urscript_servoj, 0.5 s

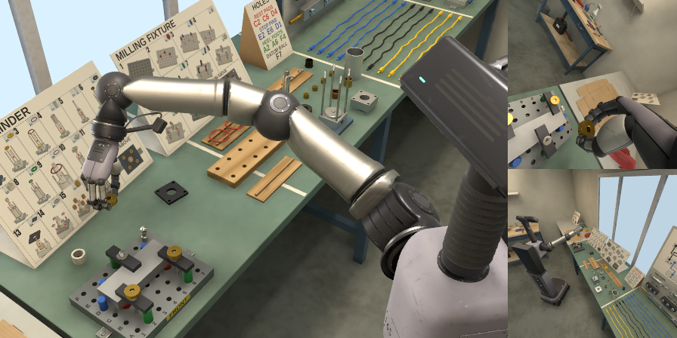R joints 124 51 48 47 -31 -82 -72, 560 -353 1075, 1 0 -100, 50 87 0, 22, tips 12 22 104, 19 56 105, 6 57 105, -8 36 47. Torso joints 752. Base. Camera 423 474 1819, -12 -75 -65, -99 17 -1
servoj([2.1724, 0.8908, 0.8406, 0.8290, -0.5365, -1.4237, -1.2514])
rq_move(186)
set_thumb([0.012, 0.022, 0.104])
set_index([0.019, 0.056, 0.105])
set_middle([0.006, 0.057, 0.105])
set_ring([-0.008, 0.036, 0.047])
set_torso([0.752])
set_base([0.000, 0.000, 0.0000])

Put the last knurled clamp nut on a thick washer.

servoj([2.1134, 0.9447, 0.8217, 0.9340, -0.5359, -1.3004, -1.2843])
rq_move(234)
set_thumb([0.013, 0.037, 0.100])
set_index([0.019, 0.049, 0.103])
set_middle([0.005, 0.048, 0.102])
set_base([0.000, 0.000, 0.0002])
